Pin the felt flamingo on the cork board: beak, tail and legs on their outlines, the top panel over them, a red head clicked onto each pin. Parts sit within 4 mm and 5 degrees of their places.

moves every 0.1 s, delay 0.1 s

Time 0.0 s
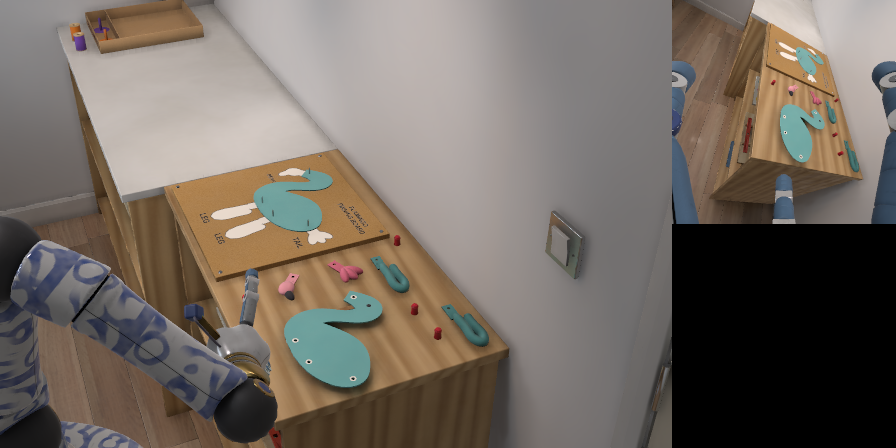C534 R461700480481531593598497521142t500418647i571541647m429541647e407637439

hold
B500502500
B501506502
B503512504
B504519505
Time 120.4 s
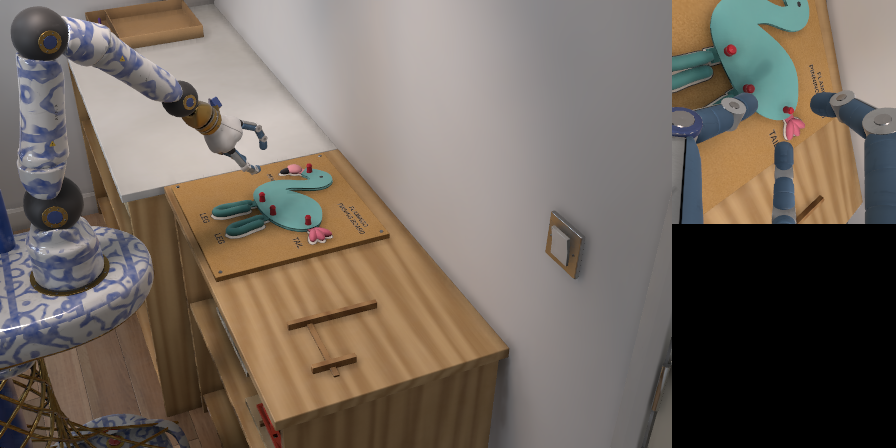C534 R454735667551577539583467456049t500467647i529516647m472516647e372636604

done
